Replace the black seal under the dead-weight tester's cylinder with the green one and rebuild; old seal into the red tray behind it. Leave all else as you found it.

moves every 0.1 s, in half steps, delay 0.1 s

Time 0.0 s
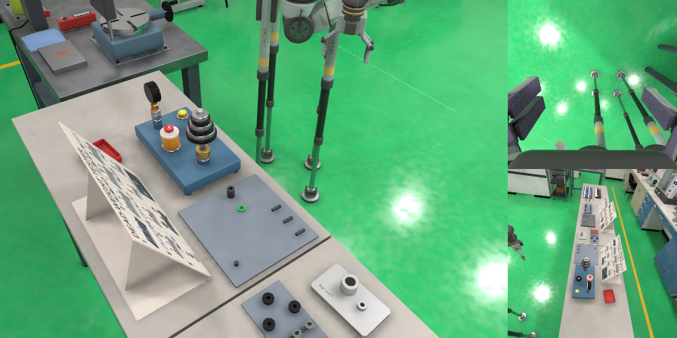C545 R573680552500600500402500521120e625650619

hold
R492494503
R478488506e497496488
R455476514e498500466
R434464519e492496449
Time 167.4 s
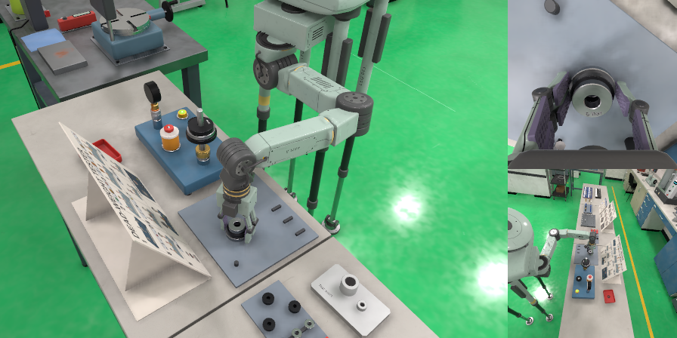C545 R491727418500600500408500540059e565674470

hold
R500494500
R500484500
R499460503498508501500
R497438507498514501500
R493416516500518500500
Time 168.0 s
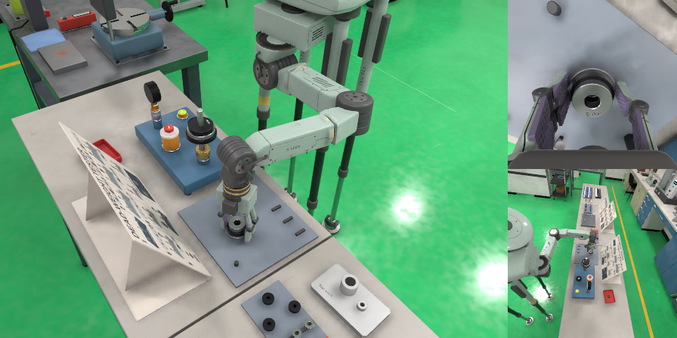C545 R491722418500600499410500543059e565671470

R489404521500518500500
R485406533500518500500
R482410539500518500500
R478414549502518499500
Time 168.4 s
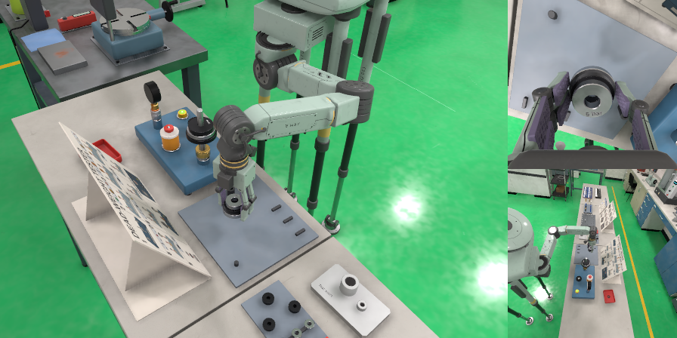C545 R489704424499600499416500555059e563662472

R474418554502518499500
R473422559500518500500
R472426562500518500500
R470430566500518500500
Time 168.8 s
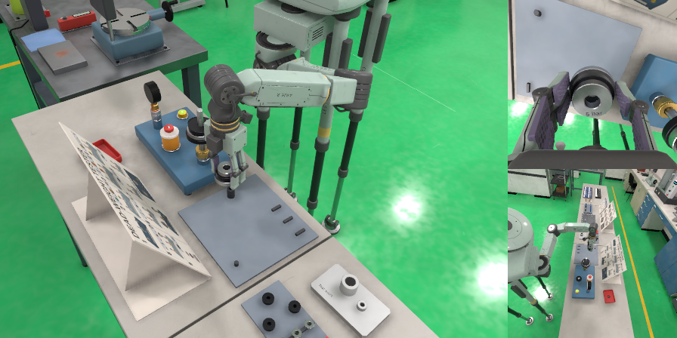C545 R483687435500600499424500566059e560654473

R468434569500518500500
R466438575502518499500e479462508
R466444575502518499500e479464508
R463448577500518500500e478468506
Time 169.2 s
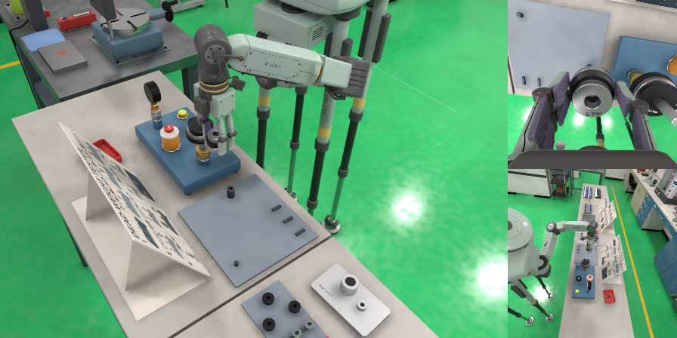C545 R477674450500600499434501575059e556647475

R462452580501518502500e474470504
R464464579503516501500e474474504
R466476575502518499500e475480501
R472496557500518500500e482492497
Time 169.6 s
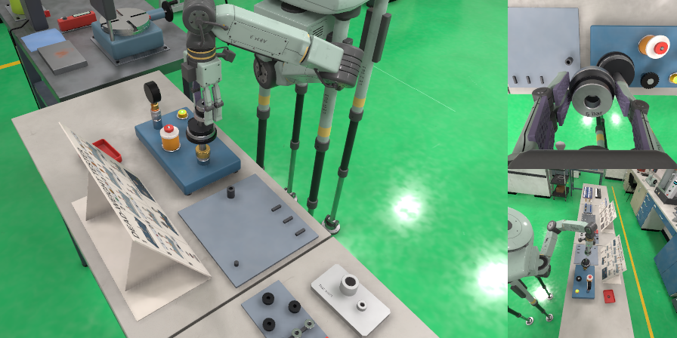C545 R469666467500600500444500583059e550641476

R483510537501516502500
R492520517501510502500
R498518504
R500510500
